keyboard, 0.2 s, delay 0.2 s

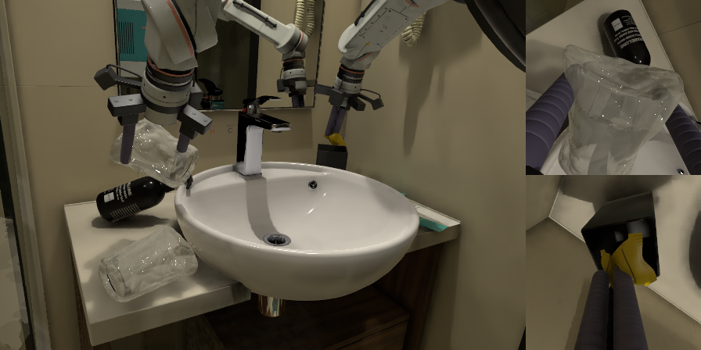R 204 212 1051, -11 96 27, 39 29 -87, 8. L -175 179 637, -28 84 47, -9 -51 86, 78. Camera 361, 2 31 95, 100 -6 0

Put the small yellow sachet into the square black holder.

R> f28 s1 x8 L> d24 r4 w6 i3 e6 j3 x9
